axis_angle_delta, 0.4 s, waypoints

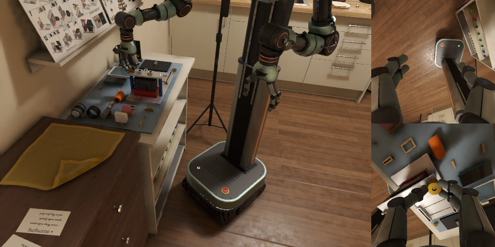R 404 -396 163, 0 0 -100, 19 -98 0, 18, tips 0 -17 145, 12 17 146, -12 18 146. L 252 252 254, 0 0 -100, 0 -100 0, 100, tips 0 60 146, 12 -58 147, -12 -58 147. Base. Camera 992 671 789, -52 -57 -63, -75 66 2

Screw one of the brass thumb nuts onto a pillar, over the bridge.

right position: 0.2 0.1 -0.1; rotation: 0.01 0.00 -1.00 55.0; gripper: 0.3; thumb: 0.0 1.0 -0.4; index: 0.0 -0.7 -0.2; middle: 0.0 -0.9 -0.3
left position: 0.0 0.0 0.0; gripper: 10.0; thumb: 0.0 -0.1 0.0; index: 0.0 0.0 0.0; middle: 0.0 0.0 0.0
base: 0.0 0.0 0.0
